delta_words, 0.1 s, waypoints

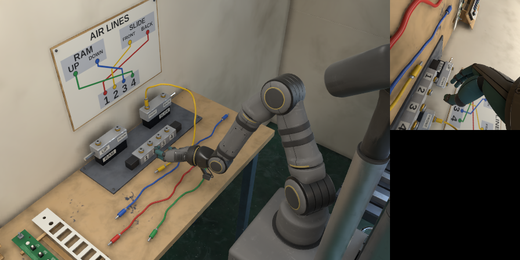R -101 950 930, -43 39 82, -90 -20 -38, 28, tips 13 19 104, 18 60 106, 3 60 105. Base. Camera 1900, 0 68 73, 100 0 0

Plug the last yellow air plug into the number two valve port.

R left 2 down 14 away 2 tipnear 28 cw 10t500499500i500500499m500499500 B500499500
